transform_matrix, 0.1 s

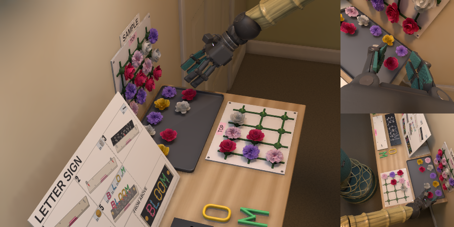R 919 -143 97, 52 56 -65, 73 -68 -1, 60. Base. Camera 110 869 963, 52 -58 -62, -77 -64 -5
matrix: 0.446 0.731 0.516 0.919 0.467 -0.682 0.563 -0.143 0.763 -0.010 -0.646 0.097; gripper: 0.060
base: 0.000 0.000 0.000

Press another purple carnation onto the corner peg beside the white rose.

matrix: 0.446 0.720 0.532 0.943 0.452 -0.694 0.560 -0.146 0.772 -0.009 -0.635 0.093
